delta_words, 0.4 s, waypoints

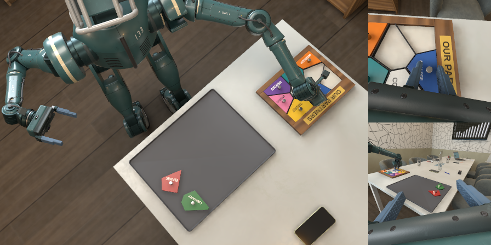R -520 1246 367, 96 7 -27, -24 -28 -93, 110. L 443 1478 568, 52 80 28, 47 0 -88, 31. Base. Camera 2271, -8 95 29, 100 8 0

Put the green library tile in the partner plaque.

R right 0 L left 38 up 39 near 31 cw 9 open 1 B500500500
